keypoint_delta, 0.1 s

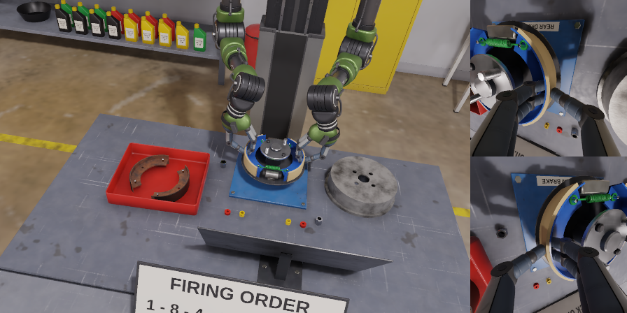R 98 863 990, 35 93 -6, 93 -35 -13, 2, tips 0 -12 144, 12 7 146, -12 7 146. L 287 863 963, -33 94 6, 93 34 -15, 2, tips 0 10 144, 12 -10 146, -12 -9 146. Base. Camera 1821, 5 67 74, 100 -7 0

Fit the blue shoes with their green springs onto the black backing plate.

R500500500505497499496501501t500515493i500485492m500484492 L499501500496498501505501500t500485493i500515493m500515493 B500500500
